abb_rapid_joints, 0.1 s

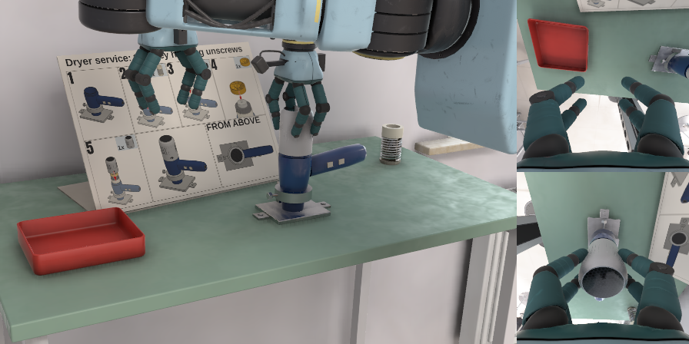R joints 96 6 -102 77 -82 80 -108, 476 42 165, 0 0 -100, 100 -3 0, 38, tips 19 -27 130, 19 28 130, -19 30 131, -19 -30 131. L joints 96 62 -89 103 -86 95 -49, 474 291 236, 0 0 -100, 0 -100 0, 49, tips 19 33 131, 19 -33 131, -19 -33 131, -19 33 131. Torso joints 765. Base. Camera -477 777 477, 78 -54 -32, -56 -83 3
T_ROB_R: MoveAbsJ [95.8,5.6,-101.9,77.5,-82.1,80.1,-107.7], vmax, fine, tool0;
T_ROB_R: g_MoveTo 38.3;
T_ROB_R: Set_thumb [19.4,-26.8,129.7];
T_ROB_R: Set_index [18.6,27.7,130.3];
T_ROB_R: Set_middle [-18.6,29.7,130.7];
T_ROB_R: Set_ring [-18.6,-29.5,130.6];
T_ROB_L: MoveAbsJ [95.8,62.0,-89.1,102.8,-86.1,95.2,-49.0], vmax, fine, tool0;
T_ROB_L: g_MoveTo 49.1;
T_ROB_L: Set_thumb [18.6,32.7,131.1];
T_ROB_L: Set_index [18.6,-32.7,131.3];
T_ROB_L: Set_middle [-18.6,-32.7,131.3];
T_ROB_L: Set_ring [-18.6,33.0,131.1];
Set_torso [764.9];
Set_base [0.0,0.0,0.0];

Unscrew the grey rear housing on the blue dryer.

T_ROB_R: MoveAbsJ [95.0,6.3,-100.8,78.2,-83.2,80.9,-134.5], vmax, fine, tool0;
T_ROB_R: g_MoveTo 23.5;
T_ROB_R: Set_thumb [18.9,-13.8,125.7];
T_ROB_R: Set_index [19.1,6.6,122.8];
T_ROB_R: Set_middle [-18.1,7.2,122.7];
T_ROB_R: Set_ring [-18.1,-7.1,122.6];
T_ROB_L: MoveAbsJ [95.8,61.9,-89.1,102.9,-86.1,95.3,-48.9], vmax, fine, tool0;
T_ROB_L: g_MoveTo 49.6;
T_ROB_L: Set_thumb [18.6,32.9,131.1];
T_ROB_L: Set_index [18.6,-33.2,131.8];
T_ROB_L: Set_middle [-18.6,-33.2,131.8];
T_ROB_L: Set_ring [-18.6,32.4,131.3];
Set_base [-0.1,-0.1,0.0];
